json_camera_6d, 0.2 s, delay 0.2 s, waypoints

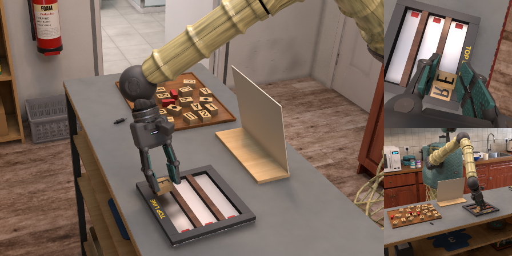R -67 120 1134, 24 95 17, -90 29 -33, 41. Base. Camera 752, 4 -86 -51
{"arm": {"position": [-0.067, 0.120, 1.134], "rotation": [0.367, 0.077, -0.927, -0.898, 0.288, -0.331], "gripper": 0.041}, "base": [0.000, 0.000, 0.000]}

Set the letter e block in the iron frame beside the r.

{"arm": {"position": [-0.069, 0.127, 1.138], "rotation": [0.372, 0.072, -0.925, -0.896, 0.287, -0.338], "gripper": 0.031}, "base": [0.000, 0.000, 0.001]}
